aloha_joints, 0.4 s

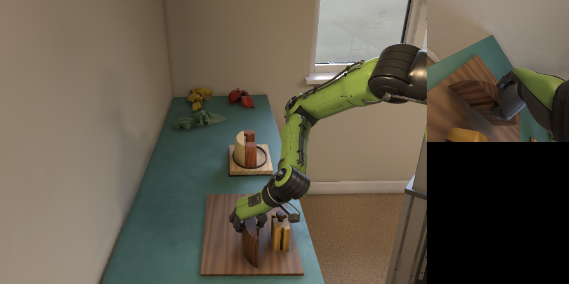R joints -37 53 125 -91 76, 240 -460 861, -29 -23 -93, 63 -78 0, 33, tips 15 23 124, 24 72 125, 6 70 125, -10 41 60. Torso joints 771. Base. Camera 912 24 1547, -66 -60 -44, -65 76 -4
[-0.650, 0.930, 2.186, -1.588, 1.330, 0.34, 0.015, 0.023, 0.124, 0.024, 0.072, 0.125, 0.006, 0.070, 0.125, -0.010, 0.041, 0.060, 0.771, 0.000, 0.000, 0.000]

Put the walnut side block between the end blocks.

[-0.649, 0.929, 2.188, -1.592, 1.328, 0.19, 0.017, 0.052, 0.115, 0.022, 0.058, 0.121, 0.005, 0.056, 0.119, -0.010, 0.042, 0.057, 0.774, 0.000, 0.000, 0.000]
